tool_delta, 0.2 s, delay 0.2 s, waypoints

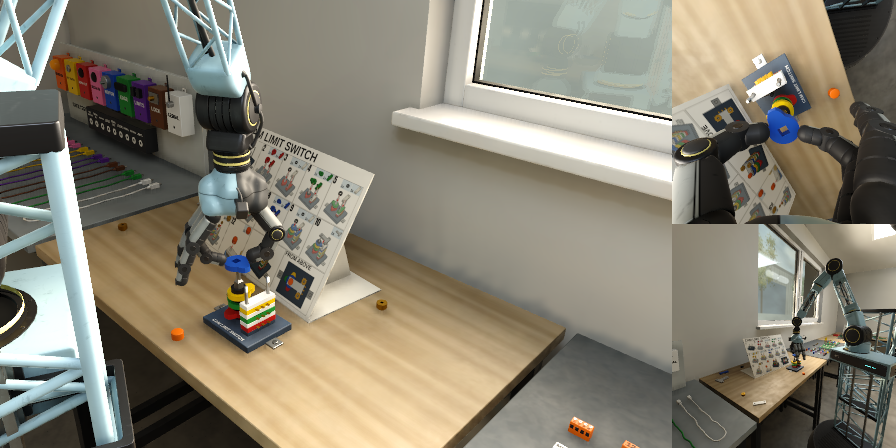R -159 506 903, 0 100 0, -97 0 -25, 33, tips 0 -30 158, 30 95 176, 0 27 160, -30 95 176. Camera 636, 1 43 90, 100 -3 0

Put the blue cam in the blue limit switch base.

R500498505497500500486t500506497i500500500m500491496r500500500
